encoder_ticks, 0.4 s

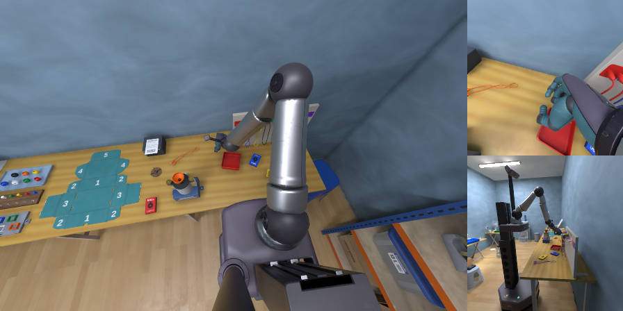R joints 6 52 28 116 22 -28 -6, 520 198 162, 2 38 -92, 100 -9 -2, 10, tips 18 29 107, 17 65 108, 6 44 74, -10 40 66, -22 39 59. Torso joints 791. Base. Camera 10 147 901, 51 -5 -86, -10 -99 0
2112,2635,2367,3368,2300,1734,1980,10,18,29,107,17,65,108,6,44,74,-10,40,66,-22,39,59,791,0,0,2048

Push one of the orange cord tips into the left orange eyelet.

2017,2741,2390,3188,2181,1853,1898,10,18,29,107,17,64,108,6,44,74,-10,40,66,-21,39,59,791,0,0,2048
